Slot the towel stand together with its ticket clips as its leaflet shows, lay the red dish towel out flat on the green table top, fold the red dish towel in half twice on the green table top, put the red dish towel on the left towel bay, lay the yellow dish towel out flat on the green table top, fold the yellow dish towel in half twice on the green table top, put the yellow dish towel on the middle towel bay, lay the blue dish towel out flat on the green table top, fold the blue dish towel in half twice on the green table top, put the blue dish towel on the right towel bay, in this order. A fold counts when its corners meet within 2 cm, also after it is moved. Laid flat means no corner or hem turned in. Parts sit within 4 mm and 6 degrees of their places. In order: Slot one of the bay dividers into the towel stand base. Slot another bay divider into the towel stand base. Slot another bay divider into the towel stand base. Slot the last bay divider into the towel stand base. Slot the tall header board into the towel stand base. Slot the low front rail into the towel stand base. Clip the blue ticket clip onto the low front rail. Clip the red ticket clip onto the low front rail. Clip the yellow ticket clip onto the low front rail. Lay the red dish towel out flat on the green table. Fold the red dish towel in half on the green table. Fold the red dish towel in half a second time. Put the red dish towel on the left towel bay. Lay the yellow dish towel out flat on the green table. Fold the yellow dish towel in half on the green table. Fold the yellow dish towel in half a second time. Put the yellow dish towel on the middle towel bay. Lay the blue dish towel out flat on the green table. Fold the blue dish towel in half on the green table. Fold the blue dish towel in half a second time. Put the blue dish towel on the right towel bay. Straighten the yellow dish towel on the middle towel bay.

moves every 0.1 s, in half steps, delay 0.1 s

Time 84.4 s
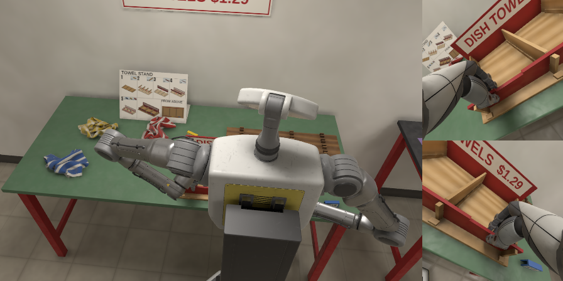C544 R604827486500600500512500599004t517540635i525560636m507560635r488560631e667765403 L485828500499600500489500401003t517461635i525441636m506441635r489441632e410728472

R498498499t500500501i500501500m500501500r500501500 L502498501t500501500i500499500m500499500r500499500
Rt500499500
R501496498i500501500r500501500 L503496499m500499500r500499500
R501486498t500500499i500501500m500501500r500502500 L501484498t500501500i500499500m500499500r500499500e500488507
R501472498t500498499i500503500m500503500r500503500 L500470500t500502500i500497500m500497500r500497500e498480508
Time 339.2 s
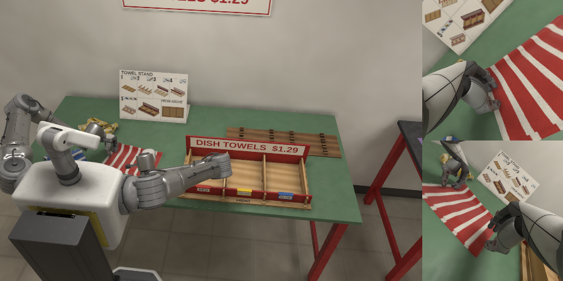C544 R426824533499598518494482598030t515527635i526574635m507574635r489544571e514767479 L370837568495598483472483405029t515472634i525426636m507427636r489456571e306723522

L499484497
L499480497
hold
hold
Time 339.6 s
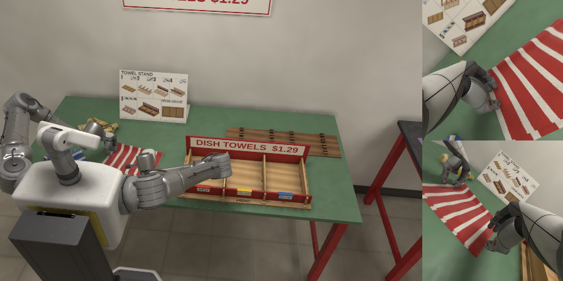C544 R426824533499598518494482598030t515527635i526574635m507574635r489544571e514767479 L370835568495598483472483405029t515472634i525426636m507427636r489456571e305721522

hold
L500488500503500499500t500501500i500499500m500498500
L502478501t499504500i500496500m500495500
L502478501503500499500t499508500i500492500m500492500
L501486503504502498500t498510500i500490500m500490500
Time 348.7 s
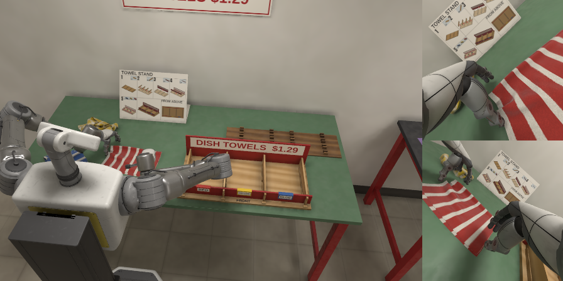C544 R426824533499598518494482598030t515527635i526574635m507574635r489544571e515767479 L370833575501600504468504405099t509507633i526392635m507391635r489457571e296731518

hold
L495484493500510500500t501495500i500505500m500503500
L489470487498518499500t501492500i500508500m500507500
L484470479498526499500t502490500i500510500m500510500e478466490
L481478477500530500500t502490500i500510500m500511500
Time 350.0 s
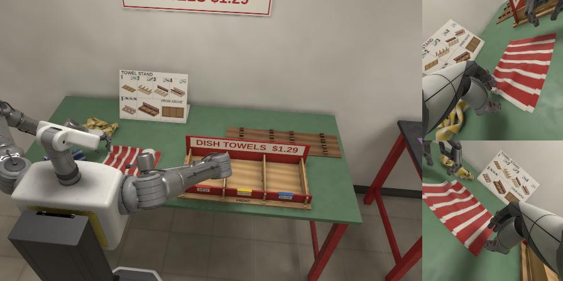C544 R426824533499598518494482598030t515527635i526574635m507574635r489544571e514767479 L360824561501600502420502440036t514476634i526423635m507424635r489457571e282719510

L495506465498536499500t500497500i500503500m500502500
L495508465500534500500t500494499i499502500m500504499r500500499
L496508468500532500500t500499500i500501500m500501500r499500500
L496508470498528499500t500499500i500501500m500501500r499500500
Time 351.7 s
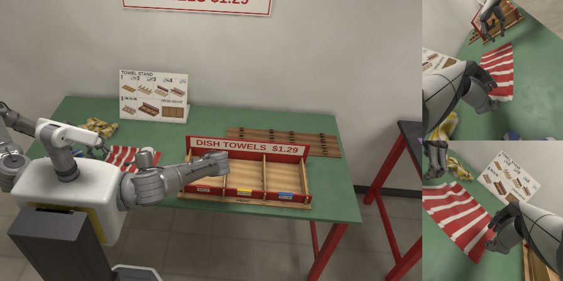C544 R424824537499598518494482598030t515527635i526574635m507574635r489544571e512767483 L359827550503600501403503476030t515472634i526426635m507426635r489457572e277720512

L514498471 B512508500
L514498471 B513509500
L517498470 B513509500
L516498472 B512509500
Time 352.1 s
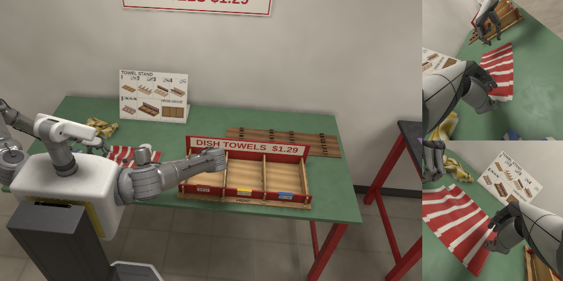C544 R421824542499598518494482598030t515527635i526574635m507574635r489544571e509767488 L359827550502600501403503476030t515472634i526426635m507426635r489457572e274720517

L514498471 B512509500
L513498473 B511508500
L511498476 B510507500
L512498479 B509506500
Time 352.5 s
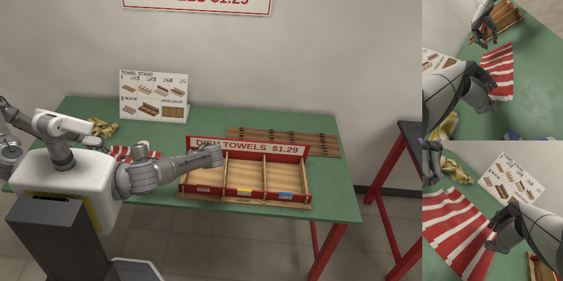C544 R417824548499598518494482598030t515527635i526574635m507574635r489544571e506767494 L358827550503600501403503476030t515472634i526426635m507426635r489457572e271721523

R501498498 L510498483 B507506500
L508498486 B505504500
L503498490 B503503500
L501498494
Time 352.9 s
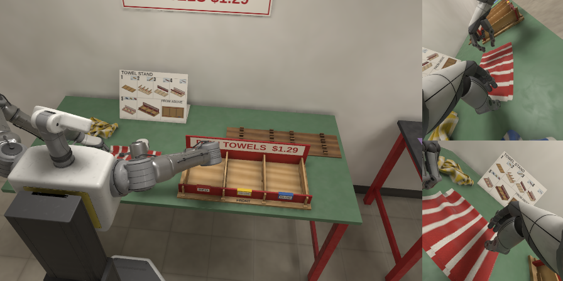C544 R416824551499598518494482598030t515527635i526574635m507574635r489544571e504767497 L358827550503600501403503476030t515472634i526426635m507426635r489457572e269721527

hold
hold
hold
hold
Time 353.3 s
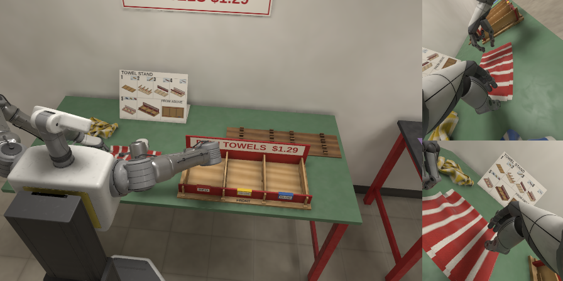C544 R415824551499598518494482598030t515527635i526574635m507574635r489544571e504767498 L358827550503600501403503476030t515472634i526426635m507426635r489457572e269721527

hold
R497496501498496499500 L501498498500502500500
R494496506498492499500 L504500498500504500500
R489492512497484498500 L505502499500508500500
R486490517493476496500 L506502497500512500500
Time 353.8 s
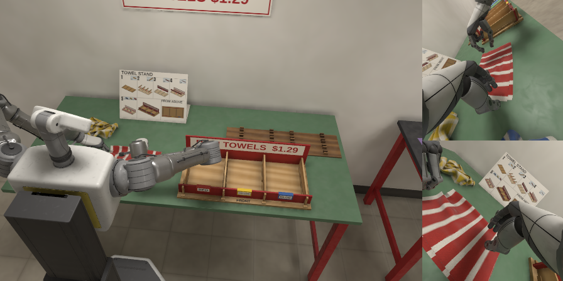C544 R415824552499599517491483598030t515527635i526574635m507574635r489544571e504766498 L359827550503600501403503478030t515472634i526426635m507426635r489457572e270721527

R483490522490472497500 L508502498500514500500
R479488525490470497500 L510504499500514500500
R479486525490468497500e491446532 L510504499500514500500
R479488525491468495500 L510502499500516500500
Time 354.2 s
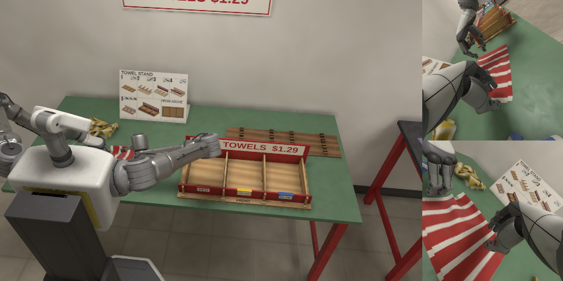C544 R411823556499599510471490595030t515527635i526574635m507574635r489544571e503758503 L360829550503600500401503487030t515472634i526426635m507426635r489457572e272721529

R479488525491468495500 L508502498500516500500
R477486524490468497500 L508504498500516500500
R477486524490470497500 L510504499500516500500
R477488524489468496500 L510504499500516500500
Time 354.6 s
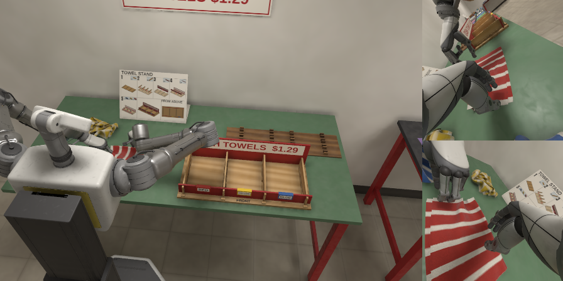C544 R406820562501600503449498586030t515527635i526574635m507574635r489544571e500747510 L362830550503600500400503499030t515472634i526426635m507426635r489457572e276721531

R477488524489468496500 L510504499502514501500
R477488524491468495500 L508504498500514500500
R474490522492470493500 L508504498500512500500
R469494522493470492500e438442540 L505504499500508500500
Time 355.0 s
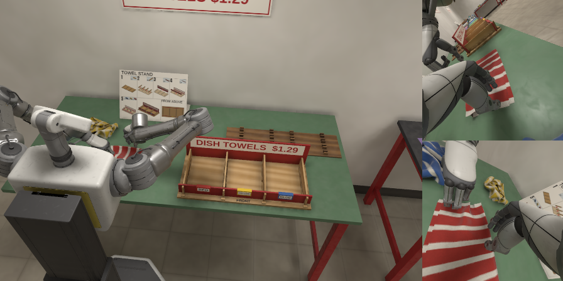C544 R401819567505600496430507571030t515527635i526574635m507574635r489544571e492735517 L364831550503600500401503510030t515472634i526426635m507426635r489457572e280722533

R464496519495468493500 L504504498
R462500518496468491500 L501504498
R460500518497470489500 L501504498
R460502518497470489500e410464532 L502506497
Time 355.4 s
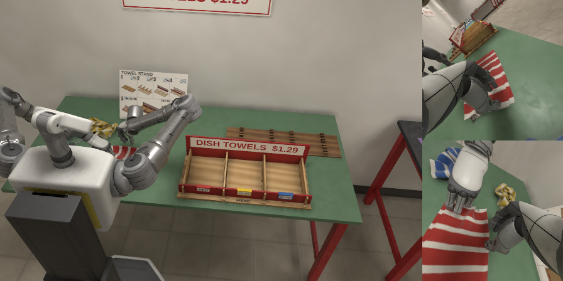C544 R394818571513599494416514552030t515527635i526574635m507574635r489544571e478723525 L365832550503600499401503514030t515472634i526426635m507426635r489457572e281723534

R459502516497468489500 L502506497
R459502516497468489500 L501506498
R460504514495470488500 L501506498
R460502514495468488500 L504504498
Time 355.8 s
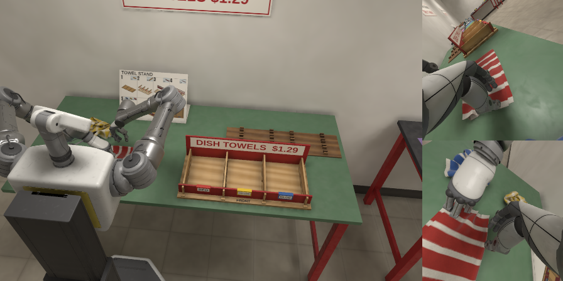C544 R385819575522597495408522531030t515527635i526574635m507574635r489544571e461719530 L365834550503600499401503514030t515472634i526426635m507426635r489457572e281724534

R460504514496468491500 L504506498
R460504514498470492500 L502506497
R458504508498474492500 L501506498
R457506503498478492500e427530502 L501508498
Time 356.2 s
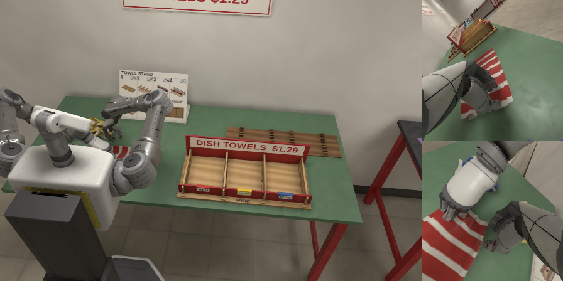C544 R376821579530595498405530509030t515527635i526574635m507574635r489544571e448725532 L365836550503600499401503514030t515472634i526426635m507426635r489457572e281726535

R456508496499486495500e436526500 L502510497
R458508492e448520498 L502510497
R470508492503498499500 L502508497
R483504493 L504504498
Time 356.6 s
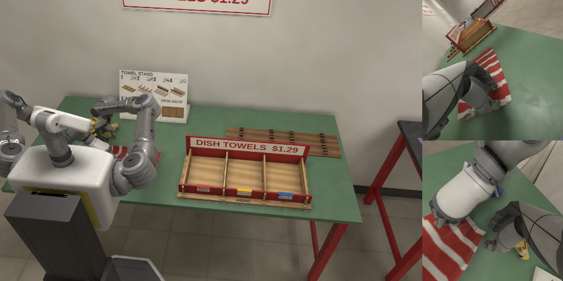C544 R366822579534594500406534498030t515528635i526574635m507574635r489544571e435730532 L365838550503600499401503514030t515472634i526426635m507426635r489457572e282728535

R492500493
R499498497 L501500498
hold
hold
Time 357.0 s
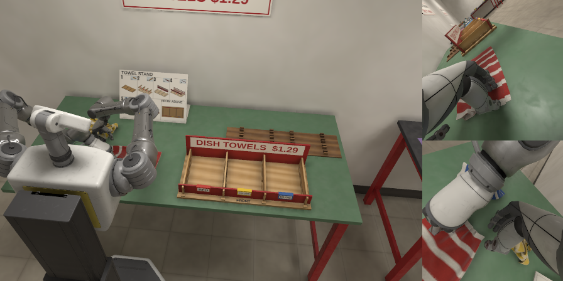C544 R364823579534594501406534497030t515528635i526574635m507574635r489544571e433730532 L365839550503600500401503514030t515472634i526426635m507426635r489457572e282729535

Lt500501500
hold
R503496495
hold
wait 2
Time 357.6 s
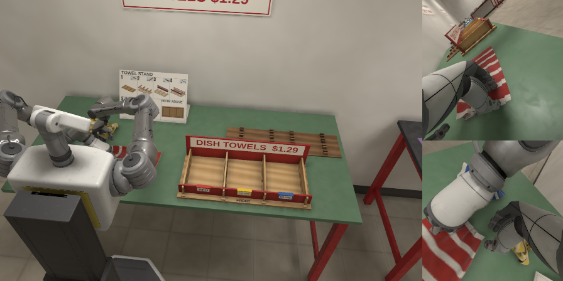C544 R364823578534594501406534497030t515528635i526574635m507574635r489544571e433730532 L365839550503600500401503514029t515472634i526426635m507426635r489457572e282729535

Rt497483499i499496500m500493501r500498495
Rt496473500m499487495 Lt500501501
Rt496477501m498487495r500498495
Rt498486500m498488494r500498496
Rt498488499m499488493 Lt500502500
